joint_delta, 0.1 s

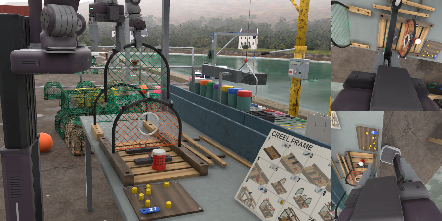R joints 52 -6 22 118 0 47 8, 232 -408 561, 0 0 -100, -87 -50 0, 74. L joints 19 1 15 119 0 36 -8, 370 297 553, 13 5 -99, 21 -98 -2, 20. Torso joints 980. Base. Camera 258 -1454 591, 14 97 -21, 99 -14 2

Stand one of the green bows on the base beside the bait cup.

R501501500499501500499500 L394480478490487552616480 B500500500
